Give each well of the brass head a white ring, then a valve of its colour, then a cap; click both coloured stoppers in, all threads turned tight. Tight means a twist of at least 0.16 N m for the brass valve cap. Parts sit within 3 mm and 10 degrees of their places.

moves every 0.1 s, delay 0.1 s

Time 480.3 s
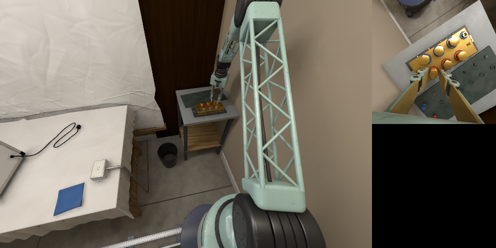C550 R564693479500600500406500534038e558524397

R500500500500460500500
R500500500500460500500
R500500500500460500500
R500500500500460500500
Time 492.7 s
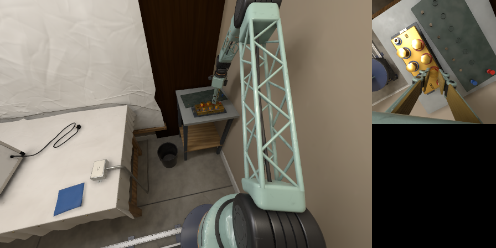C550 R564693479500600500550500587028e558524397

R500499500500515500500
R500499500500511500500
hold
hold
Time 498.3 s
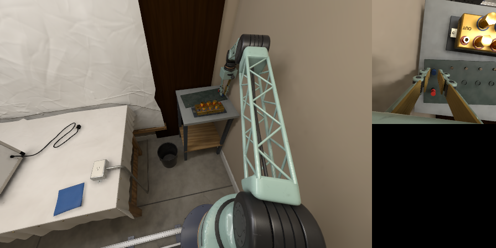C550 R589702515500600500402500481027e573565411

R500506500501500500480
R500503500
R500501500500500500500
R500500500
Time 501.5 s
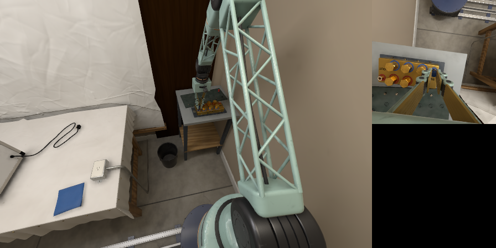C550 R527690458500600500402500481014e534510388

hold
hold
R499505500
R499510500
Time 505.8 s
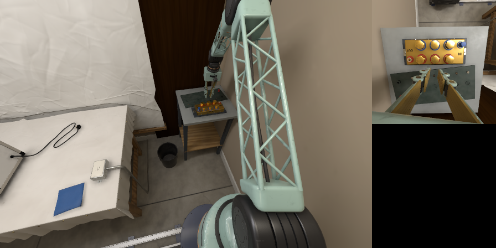C550 R553686491499600504400500497028e551525398

R531508542504504500500
R531508542504504499500
R532508542504504499500
R531508543504503499500
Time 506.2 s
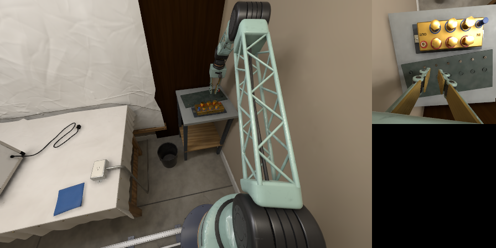C550 R566688509500600506400499503028e559541405

R531509542504503499500
R530509541504504499500
R528509540505504499500
R524511533505504499500
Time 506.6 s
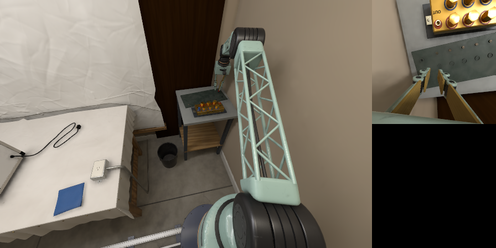C550 R579692526500600508400500508028e566563411

R517511525504504499500
R509512515
R503512506503502499500
R501507501
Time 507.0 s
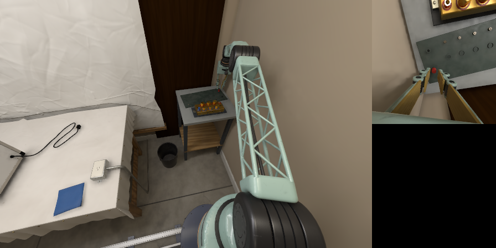C550 R584697533501599510401500513028e568576413

hold
hold
hold
R499506500
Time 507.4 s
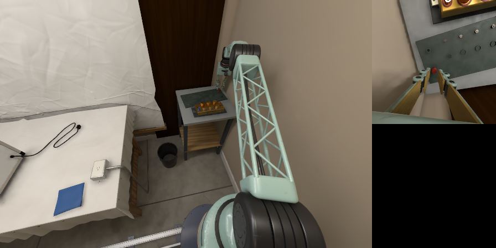C550 R584697533502599512401500513028e568574413

R499512500
R500515501
R500513501
R500510500
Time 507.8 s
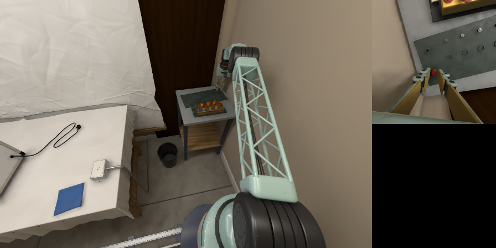C550 R584702533502599512401500513028e568578413

R500508500501500500480
hold
hold
R500500500
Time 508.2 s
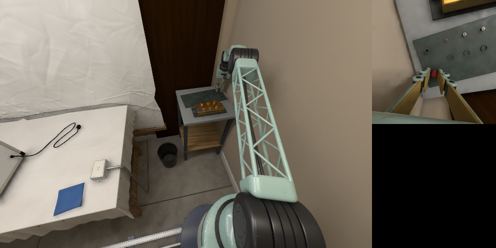C550 R584704533502599513401500513028e568578413

hold
hold
hold
hold
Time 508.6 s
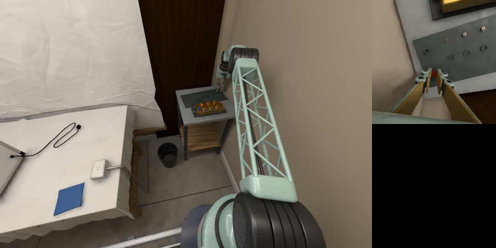C550 R584704533502599513401500513015e568578413

hold
R500492500499498500500
R500483499500496500500
R500474496500494500500
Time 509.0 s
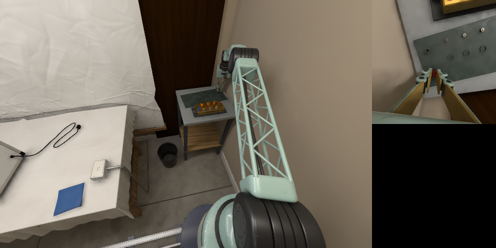C550 R584701533501599512401500510015e568576413

R499471491500494500500
R497477480499495500500
R495486467499496500500
R494490459499495500500
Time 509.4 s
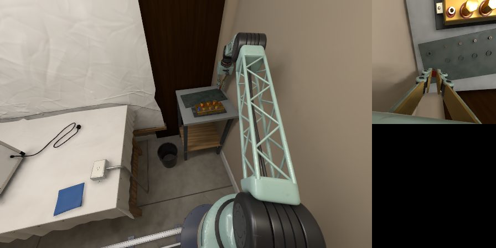C550 R582692525501599514400500502015e568555408

R493491452498494500500
R492493448497495501500
R492495447497495501500
R492494447496494501500
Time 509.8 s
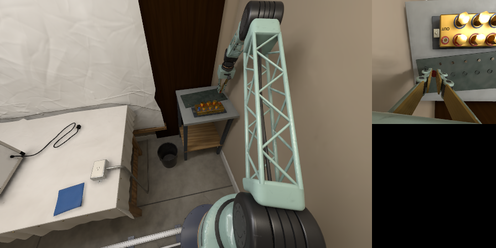C550 R579689504500599516400501494015e567531399

R492495449496494500500
R493498455497494500500
R494501463497494500500
R496505475497495501500
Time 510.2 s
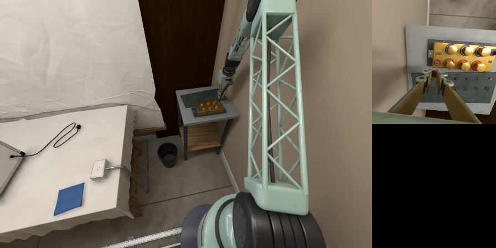C550 R576687484499599515401501485015e566517392

R498509489497496501500
R500510498
R500506501498499500500
hold
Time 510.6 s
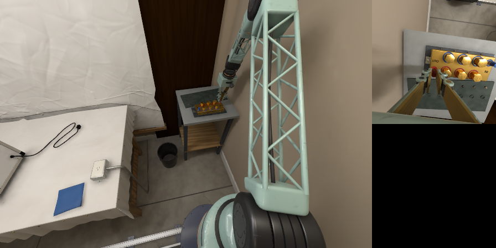C550 R575690481498599512402500481015e567518393

hold
hold
hold
R500505500
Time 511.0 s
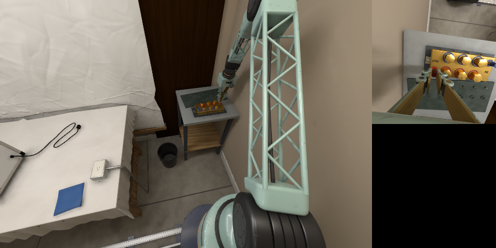C550 R575690481498599512402500481015e567518393

R501510500
R501511500
R500508500
hold
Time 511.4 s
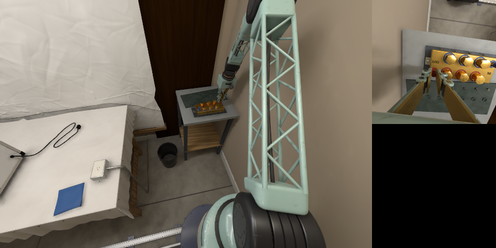C550 R576694481498599512402500481015e567521394

hold
hold
R500505500
R500508500
R500510500
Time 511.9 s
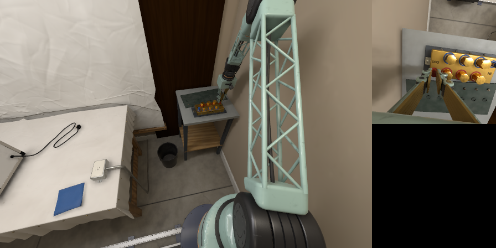C550 R576694481498599512402500481014e567521395

R500512500
R500513500
hold
hold
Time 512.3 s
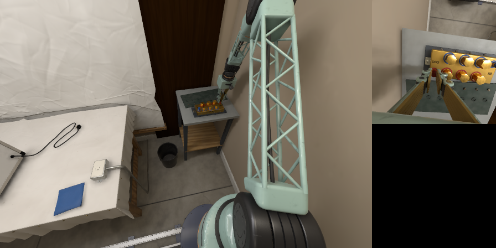C550 R576694481498599512402500481014e567521395

R500507500
R500503500
R500500500
R500498500
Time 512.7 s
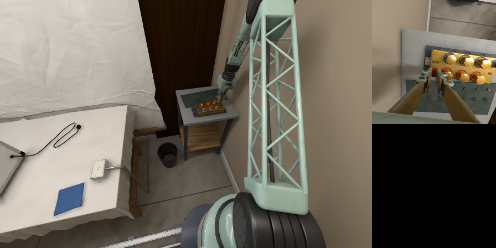C550 R575694481498599512402500481014e567521394

hold
hold
R500500500
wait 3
R500500500500500500510
R500500500500500500509
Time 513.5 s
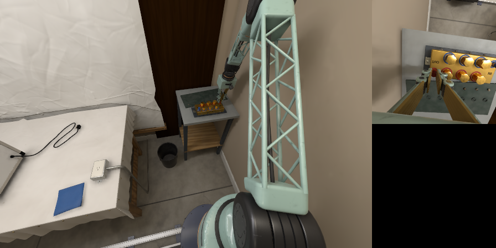C550 R575694481498599512402500481014e567521394

hold
hold
hold
hold
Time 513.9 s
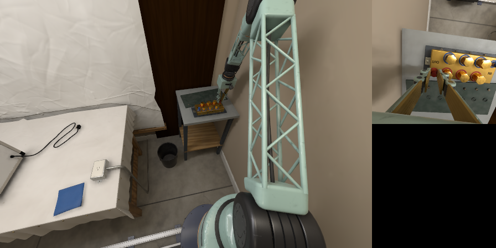C550 R575694481498599512402500481024e567521394

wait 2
R500492500
R500483500500499500540
R500471499500499500540
R500463497500500500540
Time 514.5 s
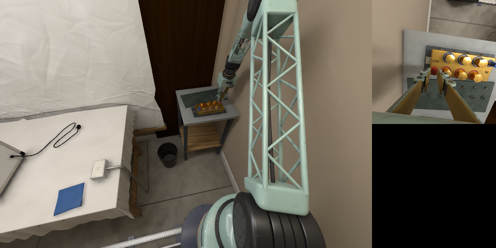C550 R575687481498599512402500480024e566516391

R499458489500500500540
R498460483500500500536
R497469482
R498477483
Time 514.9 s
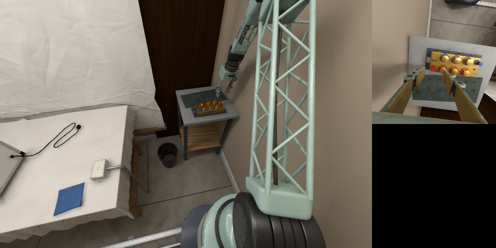C550 R575670475498599514402501481070e565502382

R498485487
R499491492
R499497497
R500499500
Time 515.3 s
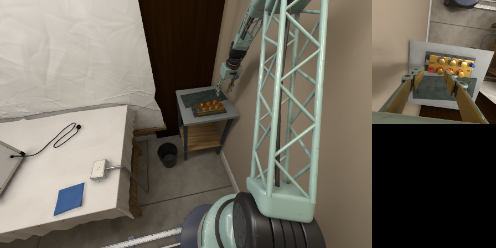C550 R574666471498599513402501481070e565497378

hold
hold
hold
hold
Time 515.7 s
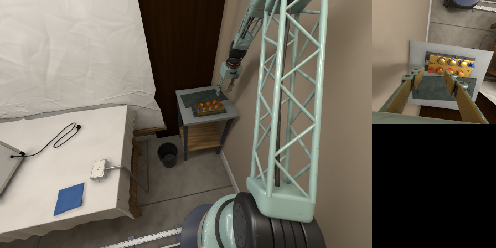C550 R574666471498599513402500481070e565497379

hold
hold
hold
hold
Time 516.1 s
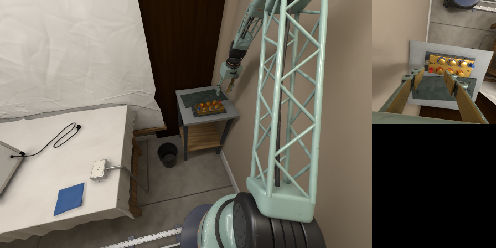C550 R574666471498599512402500481070e565497379

hold
hold
hold
hold
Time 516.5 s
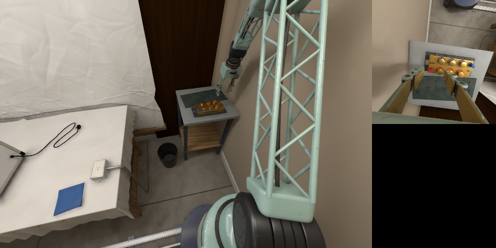C550 R574666471498599512402500481070e565497379

done
